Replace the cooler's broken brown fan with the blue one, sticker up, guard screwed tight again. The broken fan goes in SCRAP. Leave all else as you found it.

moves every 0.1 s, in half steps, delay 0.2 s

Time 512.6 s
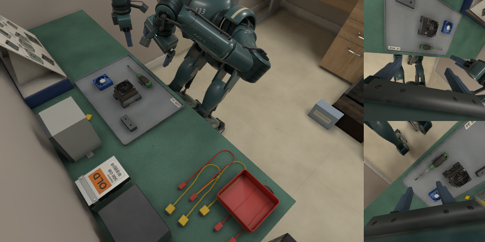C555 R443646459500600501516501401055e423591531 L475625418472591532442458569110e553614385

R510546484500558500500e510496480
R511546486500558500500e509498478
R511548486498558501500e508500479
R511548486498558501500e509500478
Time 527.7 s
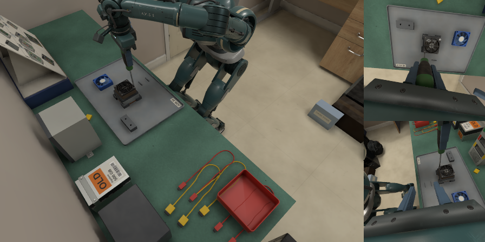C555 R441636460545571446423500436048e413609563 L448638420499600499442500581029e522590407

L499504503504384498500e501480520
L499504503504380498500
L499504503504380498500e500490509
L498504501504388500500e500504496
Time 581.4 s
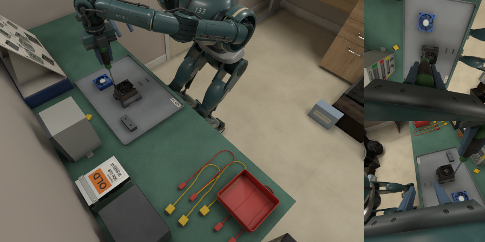C555 R441636460545571446423500436048e413609563 L427638422500600500575500566029e499603420

L501506502502380499500
L499506503502380499500e499494507
L499506503502380499500
L499506503502378499500
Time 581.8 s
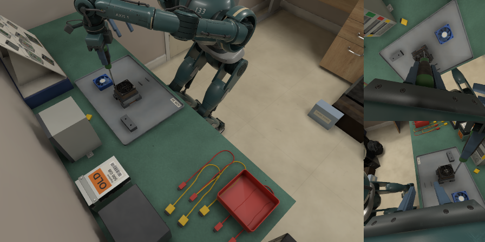C555 R441636460545571446423500436048e413609563 L427638422500600500508500600029e500602421

L499506503504380498500e501492506
L499506503504382500500
L499506503502380499500
L498506501502380499500
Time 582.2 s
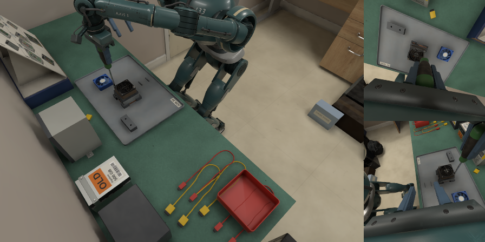C555 R441636460545571446423500436048e413609563 L427638422500600500420500560029e500600422

L498506501504380500500e501492506
L498506501503380501500
L498504501502388499500
L498498501502430499500
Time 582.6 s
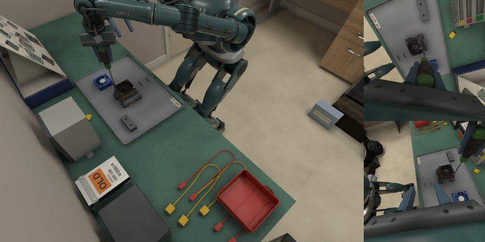C555 R441636460545571446423500436048e413609563 L427638422499600500403499475029e500598423

L498490501502482499500
L501490502500544500500
L501494502498592501500e501498497
L502500499500614500500
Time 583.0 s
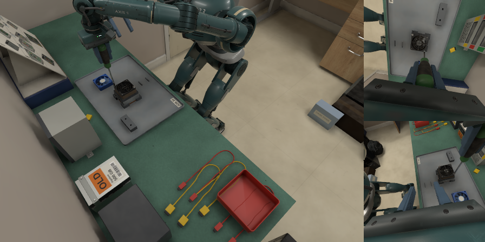C555 R441636460545571446423500436048e413609563 L426636422500600501417500444029e500598425

L503500501499618498500
L502500499497618499500e498506496
L502498499498618501500
L502498499500618500500
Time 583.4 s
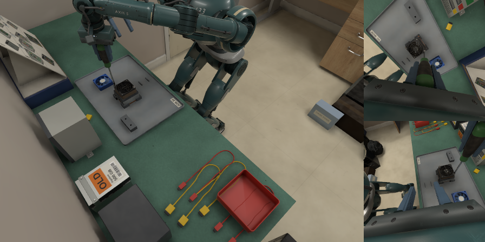C555 R441636460545571446423500436048e413609563 L427636422500600501401500514029e500599423

L502500499499618498500e497506499
L499500498497616499500
L499500498498620501500
L502500499500620500500e499504498
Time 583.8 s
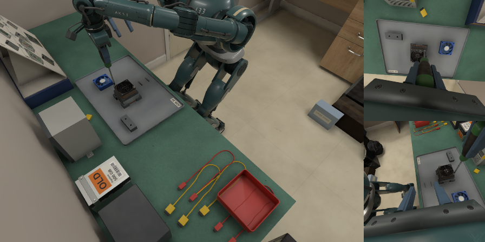C555 R441636460545571446423500436048e413609563 L427636422501600500457500590029e499600423

L501500497499620498500
L499498498497618499500
L500500500498618501500e498500496
L499500498500618500500
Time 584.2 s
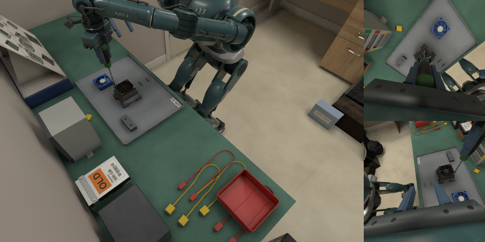C555 R441636460545571446423500436048e413609563 L427636422501600500545500589029e499601422

L497498499500618500500
L498500501497618499500
L498500501497618499500e498500501
L497498499500618500500
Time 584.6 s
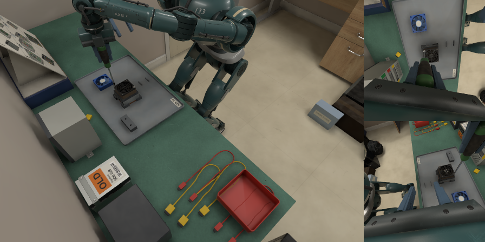C555 R441636460545571446423500436048e413609563 L426636422500600500598500521029e498603422

L497498499500614500500
L500502500500594500500
L501506502500572500500
L500510500500538500500
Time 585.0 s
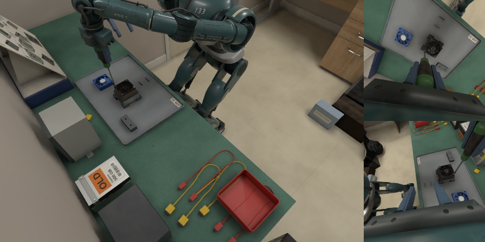C555 R441636460545571446423500436048e413609563 L426636421500600500580500440029e498604422

L500510500500506500500
L500508500500464500500e505494497
L500504500500434500500
L500504500500448500500
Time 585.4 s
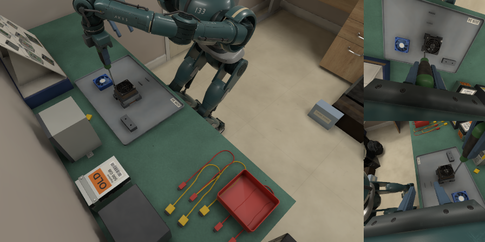C555 R441636460545571446423500436048e413609563 L426637422499600500567500425029e498605420

hold
hold
hold
L500504500502456499500
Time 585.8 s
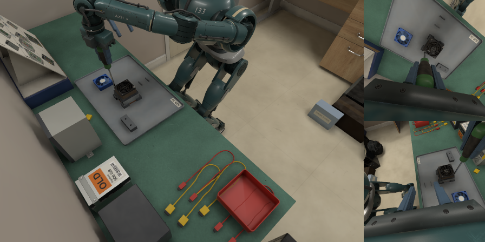C555 R441636460545571446423500436048e413609563 L426637422499600499585500447029e499604420

L502504499502414499500
L502504499502392499500e503494501
L503504501502384499500
L501506502502382499500
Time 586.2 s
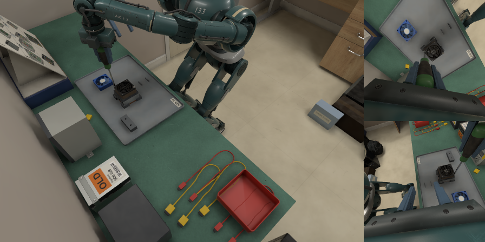C555 R441636460545571446423500436048e413609563 L426637421499600500599501486029e499604420

L501506502501380497500e501496506
L501506502502380499500
L502506504502380499500
L501506502502380499500e500494504
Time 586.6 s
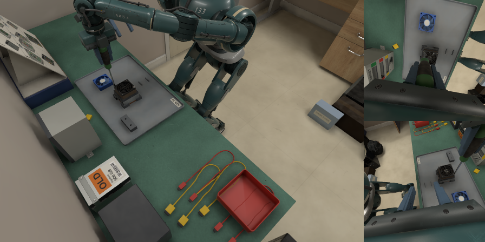C555 R441636460545571446423500436048e413609563 L427637422500600500580500559029e499602421

L501506502502380499500
L501506502502382499500
L499506503504380498500e501494506
L499506503504380498500
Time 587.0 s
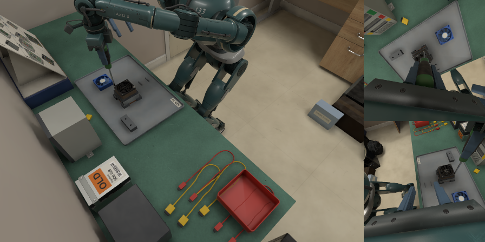C555 R441636460545571446423500436048e413609563 L427637422500600499493501600029e500601421

L500506504502378499500
L499506503502380499500e500494504
L498506501504382498500
L498506501504382498500
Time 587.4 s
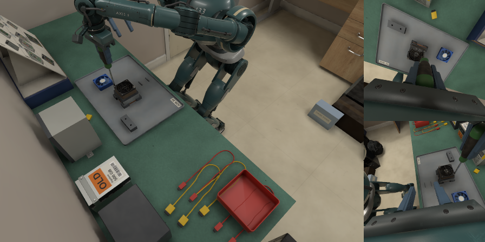C555 R441636460545571446423500436048e413609563 L427637422499600500418500557029e500599422

L499506503502380499500e501492506
L499506503503380501500
L498504501503388501500
L498498501502428499500
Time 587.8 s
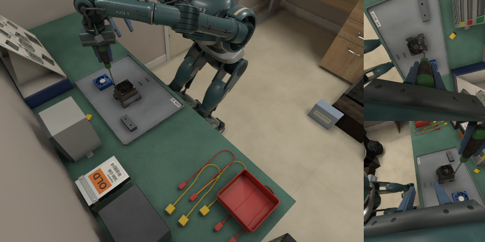C555 R441636460545571446423500436048e413609563 L426637422499600500404499472029e500598423

L498490501502480499500
L501490502500544500500e498498505
L503494501500594500500e499500503
L502498499500614500500
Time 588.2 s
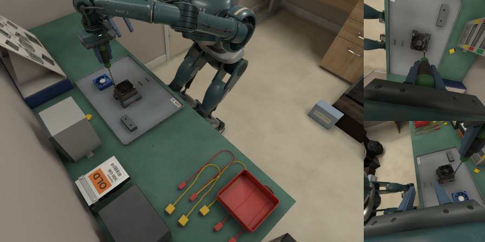C555 R441636460545571446423500436048e413609563 L426636422500600500420500440029e500597424

L500500500500618500500
L502500499497618499500
L503500501497618499500e499502498
L503500501499618498500
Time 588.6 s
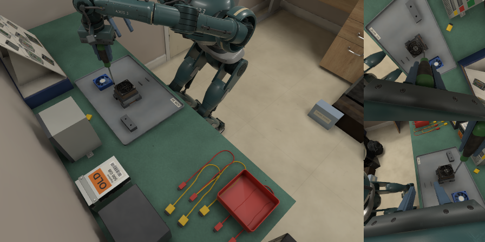C555 R441636460545571446423500436048e413609563 L427636422500600501402500521029e500599424

L502498499500618500500
L501500497500618500500e500504496
L501500497498618501500
L499500498498618501500
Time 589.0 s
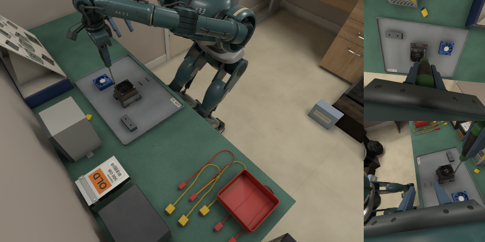C555 R441636460545571446423500436048e413609563 L427636422501600501445500584029e499600423

L499500498497618499500
L499500498497616499500e498504501
L499500498497618499500
L499498498500618500500
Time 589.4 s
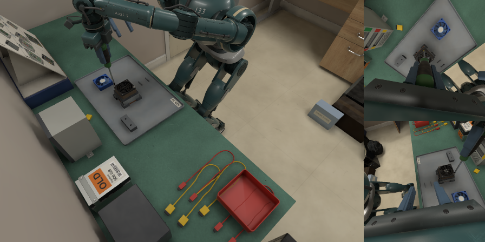C555 R441636460545571446423500436048e413609563 L427636422501600500542500591029e499601422

L499500498500618500500e497502499
L497500499500618500500
L498498501498620501500
L498500501498618501500
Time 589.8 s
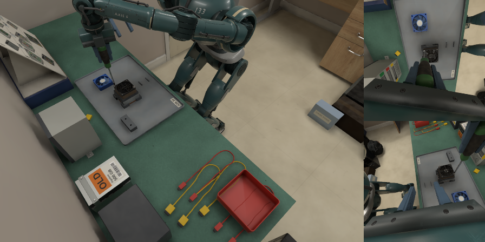C555 R441636460545571446423500436048e413609563 L427636421500600500597500525029e499602422

L499500498497614499500e498500501
L498502501499596498500
L499502503500570500500
L500508500500538500500
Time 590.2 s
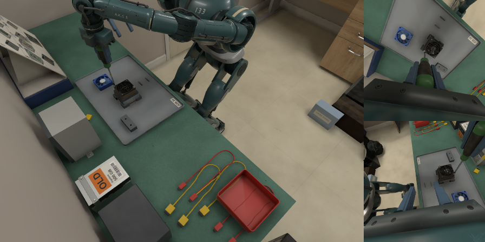C555 R441636460545571446423500436048e413609563 L426636421500600499582500442029e498603422

L499512498500506500500
L500508500500464500500
L502504499500432500500
L500504500500448500500
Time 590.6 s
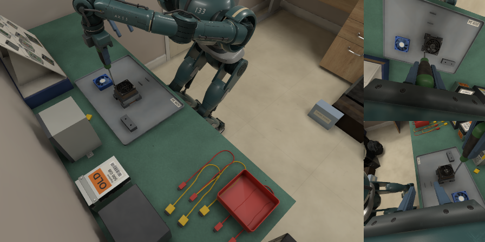C555 R441636460545571446423500436048e413609563 L426637422500600500567500425029e498604421

hold
hold
hold
L502504499502456499500e503494501
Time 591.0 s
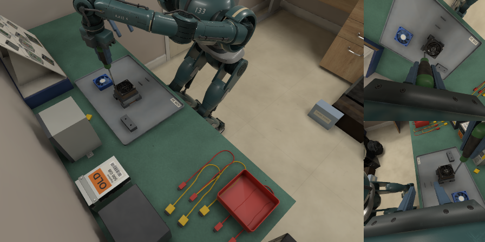C555 R441636460545571446423500436048e413609563 L426637422500600499587500450029e498605421

L502504499502414499500
L502504499502392499500
L503504501502384499500e503494501
L503504501502380499500
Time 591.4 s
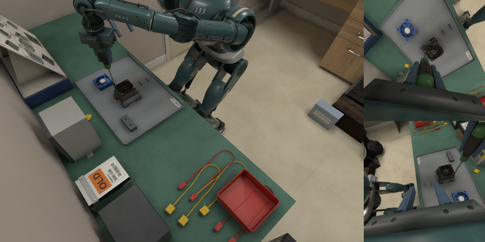C555 R441636460545571446423500436048e413609563 L426637421500600500599500489029e499604421

L501506502502380499500
L501506502502378499500e502492504
L502506504502378499500
L502506504501380497500
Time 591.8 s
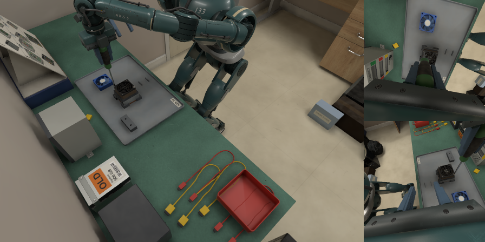C555 R441636460545571446423500436048e413609563 L427637422500600500579501561029e499603421

L499506503502382499500
L501506502502380499500e500492504
L501506502504378498500
L499506503504382498500
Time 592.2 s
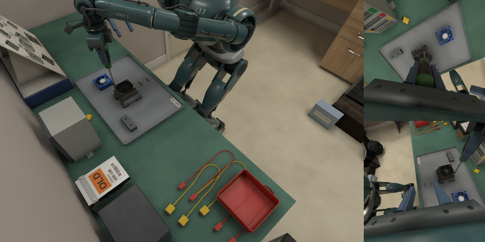C555 R441636460545571446423500436048e413609563 L427637422500600500490500599029e500601421

L499506503502382499500e498492505
L499506503502380499500
L499506503502378499500
L499506503504380498500e499494507
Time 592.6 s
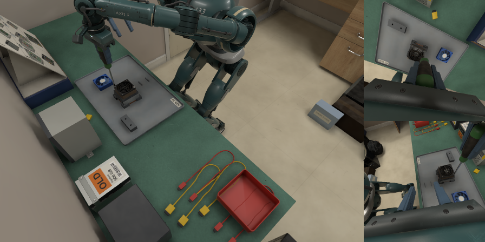C555 R441636460545571446423500436048e413609563 L427637422500600500423500564029e500599422

L498506501504380500500
L498506501502380499500
L498504501502388499500e498492510
L498498501502428499500
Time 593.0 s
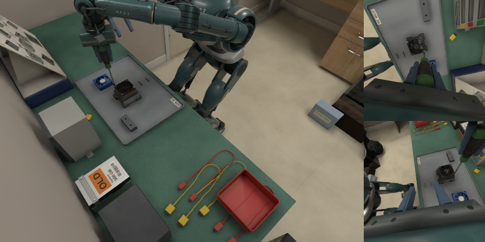C555 R441636460545571446423500436048e413609563 L427637422499600500405499469029e501598423

L499490503502482499500
L501490502500544500500
L503494501500594500500
L502500499500616500500e500506496
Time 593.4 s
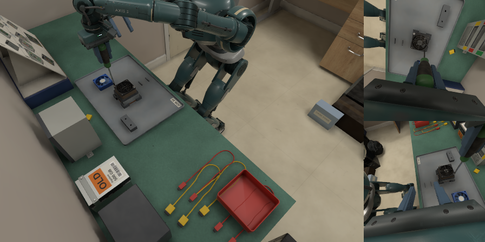C555 R441636460545571446423500436048e413609563 L426637422500600500425500434029e500597425

L500500500498616501500
L503498501497616499500
L503498501497618499500
L502500499500618500500e499504498
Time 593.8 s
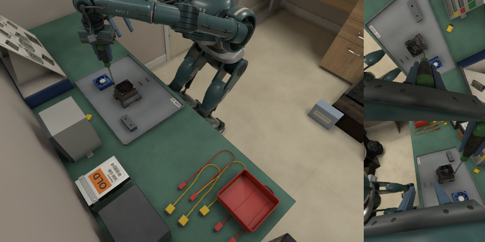C555 R441636460545571446423500436048e413609563 L426636423500600501401500517029e500598424

L501500497499618498500
L501498497497620499500
L500500500498618501500
L501500497500616500500e502502495
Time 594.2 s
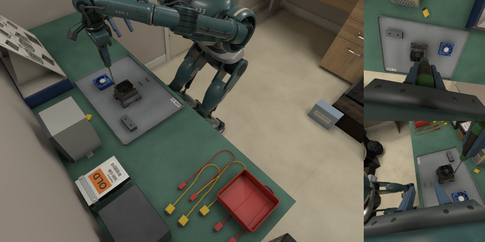C555 R441636460545571446423500436048e413609563 L427636422501600500452500588029e499599424

L501500497499618498500
L499498498498618501500
L499500498498620501500
L499500498497618499500e498502501
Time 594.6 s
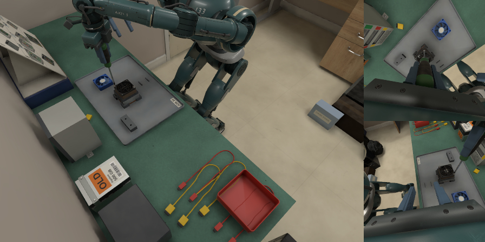C555 R441636460545571446423500436048e413609563 L427636422501600500538500592029e499601423

L497500499499618498500
L497498499500616500500
L497500499500618500500e498504501
L499500498498620501500
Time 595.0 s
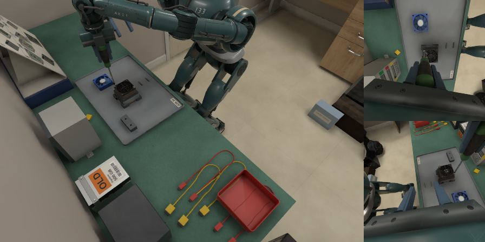C555 R441636460545571446423500436048e413609563 L426636422500600500596500529029e499602422

L498498501498614501500
L498502501500596500500
L498504501500572500500
L500508500498538501500e502498495
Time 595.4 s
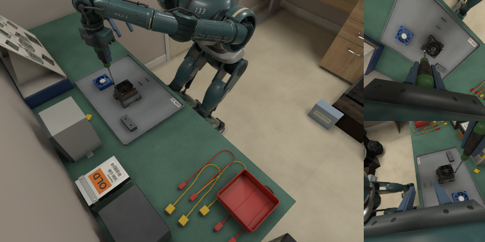C555 R441636460545571446423500436048e413609563 L426636421499600500584500445029e498603422

L500512500500506500500
L502508499500464500500
L500504500500432500500
L500504500500448500500
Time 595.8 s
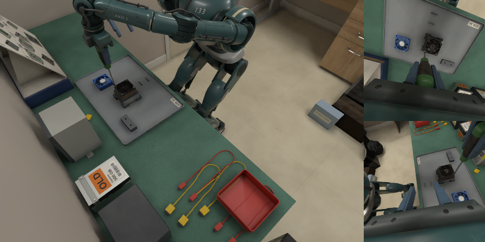C555 R441636460545571446423500436048e413609563 L426637422499600500569500428029e498604421

hold
hold
hold
R498504501499494503537 L500504500502456499500
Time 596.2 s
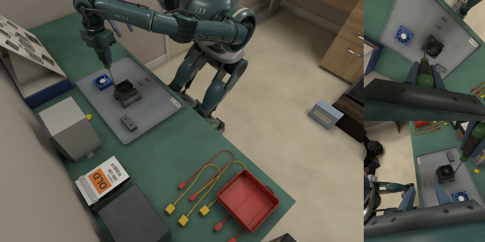C555 R441636460545571446423500436048e413609563 L426637422499600499589500454029e499604421

R496508502501488506500 L502504499502414499500e501494502
R495516504502478513500 L502504499502394499500
R494522510502470519500e498496481 L503504501502384499500
R492526511501464521500e498496477 L501504502502380499500
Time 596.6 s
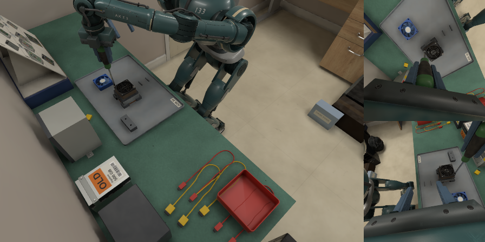C555 R440637460546573449428498431064e413609562 L426637421499600499600501493029e499603421

R492528511502460523500e496500473 L501504502502380499500
R489530510503458525500e496500469 L501504502502380499500
R487530510503458525500e498498472 L502504504502382499500
R490530511502458523500 L502506504502382499500e502490504
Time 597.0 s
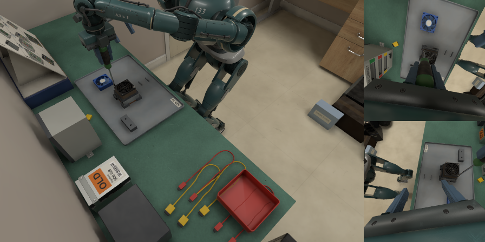C555 R439643462545581463451488413085e412609557 L427637422500600500568500573029e499602421

R487530510503458525500 L500506504502380499500
R487528510503458525500 L500506504502380499500
R487528510503458525500 L499506503502378499500e499494507
R486528509502460523500 L499506503504380498500
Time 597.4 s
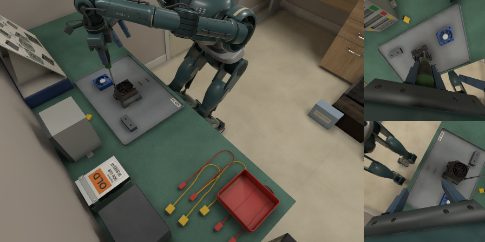C555 R436649465539590479484484403085e412609551 L427637422500600500486500599029e500600421

R485530510502458523500 L499506503504378498500
R485528510503458525500 L499506503502380499500e500494504
R486528509501458526500 L499506503502380499500
R486526507501458526500e503492488 L498506501503382501500
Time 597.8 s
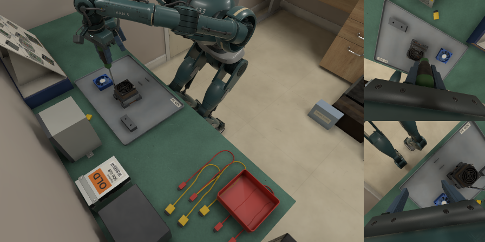C555 R433656467527596491519486403085e412609547 L427637422500600500414500551029e500599423

R484528508503460525500e504492489 L498506501503380501500
R486524507504462522500 L498504501502380499500e498492510
R487522506502466519500 L496504502502388499500
R489516505501476515500 L498504501502428499500
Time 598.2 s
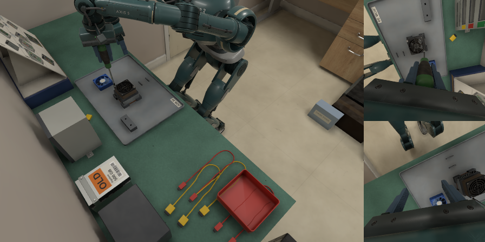C555 R430661469509600498550494414085e412608544 L427637422499600500406499466029e501597423

R493510503500486509500
R496504502502492504500
R500502500
R501500497500500500500
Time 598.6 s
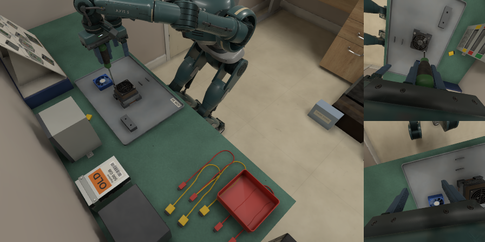C555 R428664470500600500564500423085e412608543 L426637422500600500429500430029e500597425

R500500500
R500500500
L500492500
L504480500
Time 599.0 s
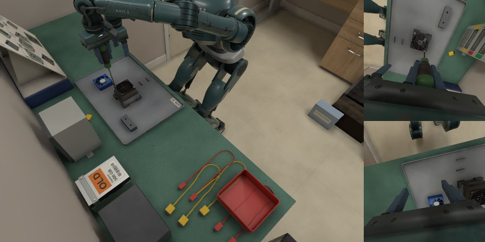C555 R428664470500600500564500423085e412608543 L426637422500600500429500430029e500597425

L522472496
R501500497 L546472489e550462470
R503500488 L573478481501498502500e578452450
R506500475 L592488479e597456438
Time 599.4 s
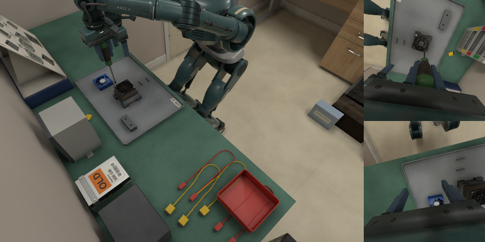C555 R428665470500600500564500423085e412608543 L429633422500600500428500430029e502595424

R509500454 L600492477502500499500e600468441
R511502435 L602490476e598476451
R515504424 L600490477e597484458
R515502420 L600490477e596490463
